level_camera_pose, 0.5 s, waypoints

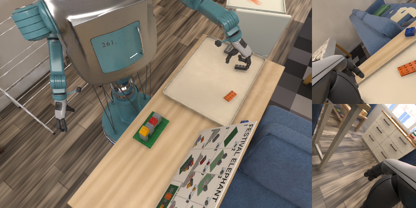R -484 963 488, 0 100 0, -17 0 -98, 96, tips 15 -12 123, 21 106 124, 4 106 125. L 368 766 674, 0 100 -1, -88 0 47, 52, tips 15 -1 124, 15 -92 125, 6 -44 75. Base. Camera 1658, -2 86 51, 100 3 0
R379741372500600500483500402096t500500500i500500500m500500500 L592692419500600499412500547052t500500500i500500500m500500500 B500500500

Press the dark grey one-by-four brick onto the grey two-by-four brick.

L608704435500600500402500521052m500499500
